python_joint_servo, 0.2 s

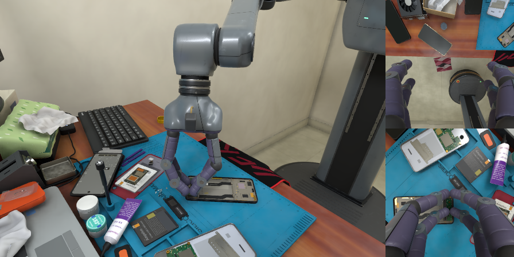R joints 87 10 -106 48 103 -58 77, 864 -37 36, 21 23 -95, 74 -67 0, 0, tips 22 -8 175, 22 9 176, -22 9 176, -22 -10 176. L joints 98 53 -88 93 95 -98 131, 690 297 246, 0 0 -100, 0 -100 0, 151, tips 22 88 176, 22 -88 176, -22 -88 176, -22 88 176. Torso joints 558. Camera 1118 261 382, -57 -66 -49, -77 64 3
right.servo_j([1.519, 0.176, -1.850, 0.833, 1.798, -1.014, 1.351])
right.gripper.move(0.000)
right.move_thumb(0.022, -0.008, 0.175)
right.move_index(0.022, 0.009, 0.176)
right.move_middle(-0.022, 0.009, 0.176)
right.move_ring(-0.022, -0.010, 0.176)
left.servo_j([1.704, 0.918, -1.537, 1.618, 1.659, -1.706, 2.278])
left.gripper.move(0.151)
left.move_thumb(0.022, 0.088, 0.176)
left.move_index(0.022, -0.088, 0.176)
left.move_middle(-0.022, -0.088, 0.176)
left.move_ring(-0.022, 0.088, 0.176)
torso.move(0.558)

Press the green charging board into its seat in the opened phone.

right.servo_j([1.516, 0.176, -1.849, 0.832, 1.798, -1.012, 1.350])
right.gripper.move(0.015)
right.move_thumb(0.022, -0.017, 0.175)
right.move_index(0.022, 0.017, 0.176)
right.move_middle(-0.022, 0.016, 0.176)
right.move_ring(-0.022, -0.016, 0.176)
